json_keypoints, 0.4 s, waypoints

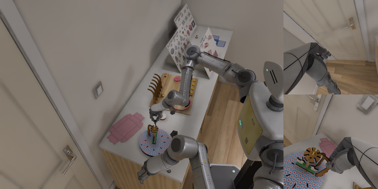R 589 -196 187, 5 9 -99, 100 -7 4, 0, tips 18 45 133, 18 59 134, 7 48 68, -12 46 60. L 569 249 414, 0 0 -100, -96 -29 0, 104, tips 9 10 133, 25 -112 135, 6 -113 135, -11 -113 131. Base. Camera 531 625 1310, 11 -68 -73, -99 -8 -7
{"right": {"points": [582.5, -206.3, 306.8, 578.6, -194.8, 187.0, 598.5, -196.2, 187.9], "thumb": [17.7, 45.1, 133.4], "index": [18.0, 58.8, 134.5], "middle": [7.2, 48.3, 67.8], "ring": [-11.6, 46.4, 59.9]}, "left": {"points": [569.3, 249.8, 534.1, 509.9, 231.3, 414.3, 628.2, 267.6, 413.9], "thumb": [8.8, 9.9, 133.1], "index": [24.9, -112.4, 134.9], "middle": [6.5, -112.6, 135.3], "ring": [-11.3, -113.2, 131.3]}, "base": [0.0, 0.0, 0.000]}

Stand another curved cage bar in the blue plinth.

{"right": {"points": [581.2, -206.2, 302.0, 577.7, -194.7, 182.1, 598.1, -196.1, 183.2], "thumb": [20.5, 70.3, 121.5], "index": [22.4, 34.8, 122.1], "middle": [7.2, 47.7, 68.5], "ring": [-11.6, 46.4, 59.8]}, "left": {"points": [569.4, 249.9, 534.1, 510.0, 231.3, 414.3, 628.3, 267.7, 413.9]}, "base": [-0.2, 0.1, 0.000]}
